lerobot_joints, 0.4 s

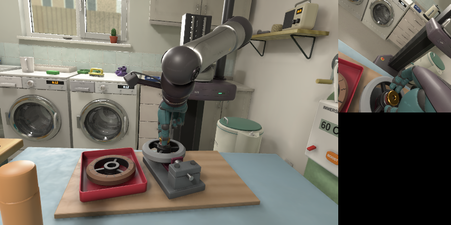R joints 0 74 -54 52 -147 -104 -36, 536 -229 96, 1 0 -100, -99 10 -1, 33, tips 15 22 124, 24 70 125, 6 71 126, -10 40 66, -21 39 59. Torso joints 633. Camera 1079 -318 330, -95 17 -28, 16 99 7
{"j1.pos": -0.1, "j2.pos": 74.0, "j3.pos": -54.4, "j4.pos": 52.5, "j5.pos": -146.8, "j6.pos": -103.7, "j7.pos": -35.9, "grip.pos": 34, "thumb_x.pos": 15.0, "thumb_y.pos": 22.5, "thumb_z.pos": 124.5, "index_x.pos": 23.7, "index_y.pos": 70.4, "index_z.pos": 125.1, "middle_x.pos": 5.8, "middle_y.pos": 70.6, "middle_z.pos": 125.6, "ring_x.pos": -10.0, "ring_y.pos": 39.6, "ring_z.pos": 65.6, "little_x.pos": -21.3, "little_y.pos": 38.9, "little_z.pos": 59.2, "t1.pos": 633.4}

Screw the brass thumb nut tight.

{"j1.pos": -23.0, "j2.pos": 75.7, "j3.pos": -71.5, "j4.pos": 78.1, "j5.pos": -146.6, "j6.pos": -69.9, "j7.pos": -92.2, "grip.pos": 34, "thumb_x.pos": 15.0, "thumb_y.pos": 22.4, "thumb_z.pos": 124.5, "index_x.pos": 23.8, "index_y.pos": 69.9, "index_z.pos": 125.0, "middle_x.pos": 5.8, "middle_y.pos": 70.3, "middle_z.pos": 125.1, "ring_x.pos": -10.1, "ring_y.pos": 39.7, "ring_z.pos": 65.8, "little_x.pos": -21.0, "little_y.pos": 38.9, "little_z.pos": 59.2, "t1.pos": 634.3}
